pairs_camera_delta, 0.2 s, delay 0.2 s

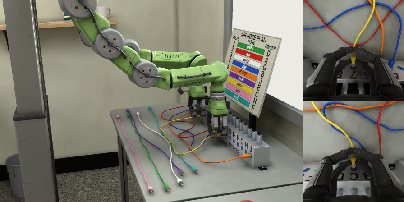R 263 134 1591, 3 96 28, -21 -27 94, 0, tips 19 -6 144, 18 4 143, -18 11 145, -18 -12 145. L 211 66 1831, 3 96 28, -21 -26 94, 0, tips 19 6 145, 18 -6 145, -18 -11 146, -18 12 146. Base. Camera 1429, -4 -96 -28

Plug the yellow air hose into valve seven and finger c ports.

R: position x=+12 y=-2 z=+2 rotation rx=+0.0 ry=+0.0 rz=-0.1 thumb thumb_x=+0 thumb_y=+16 thumb_z=-8 index index_x=+0 index_y=-23 index_z=-14 middle middle_x=+0 middle_y=-30 middle_z=-17 ring ring_x=+0 ring_y=+30 ring_z=-17 | L: position x=+11 y=-3 z=+2 rotation rx=+0.1 ry=+0.1 rz=-0.2 thumb thumb_x=+0 thumb_y=-18 thumb_z=-10 index index_x=+0 index_y=+25 index_z=-16 middle middle_x=+0 middle_y=+31 middle_z=-17 ring ring_x=+0 ring_y=-31 ring_z=-17 | base forward=+0 left=+0 turn_left=+0.0
